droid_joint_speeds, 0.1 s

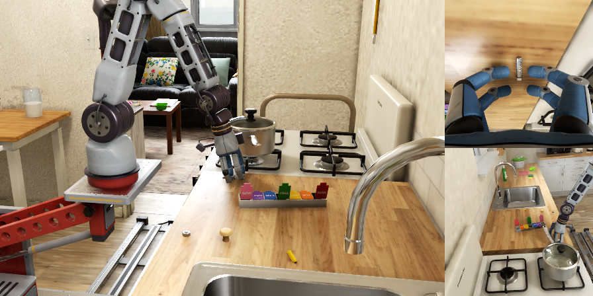R joints 6 14 141 18 10 -118, 695 -30 912, 28 2 -96, -9 100 0, 26, tips 18 -21 129, 18 21 129, -18 21 131, -18 -21 131. Torso joints 393. Base. Camera 855 -1312 1417, -15 94 -30, 99 16 0

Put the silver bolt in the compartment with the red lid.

[0.00, 0.00, 0.00, 0.00, 0.00, 0.00, 0.85, 0.000, 0.000, 0.000, 0.000, 0.000, 0.000, 0.000, 0.000, 0.000, 0.000, 0.000, 0.000, 0.000, 0.000, 0.000, 0.00]
